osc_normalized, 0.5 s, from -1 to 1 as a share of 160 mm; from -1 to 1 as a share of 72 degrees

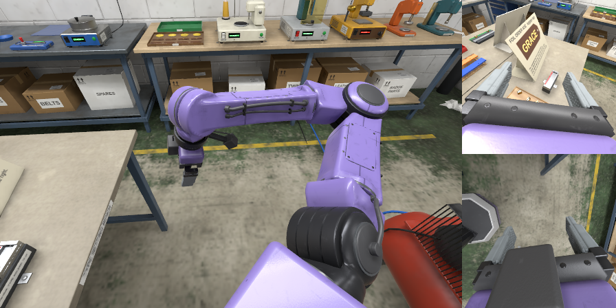R 427 -265 1049, 36 -1 -93, 75 -59 29, 94. L 420 335 1236, 89 -29 -34, -35 -93 -12, 94. Base. Head -50 46. Camera 102 -62 1457, 45 -54 -71, -77 -64 0

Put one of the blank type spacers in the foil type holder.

[0.004, 0.003, 0.000, 0.000, 0.000, 0.000, -1.00, 0.000, 0.000, 0.000, 0.000, 0.000, 0.000, -1.00, 0.115, 0.019, 0.261, 0.000, 0.000]
